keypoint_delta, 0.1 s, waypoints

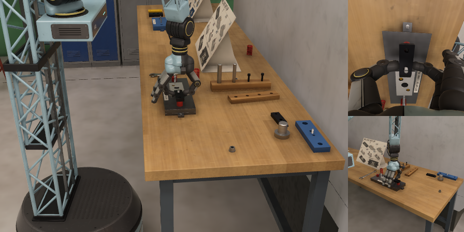R 13 723 1555, -2 100 -2, -100 -2 -9, 29, tips 0 -28 157, 30 99 175, 0 24 160, -30 99 175. Base. Camera 775, 0 47 89, 100 1 0

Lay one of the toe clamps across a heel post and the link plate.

R500491500495500499504500500t500501500i500499500m500499499r500499500 B500500500
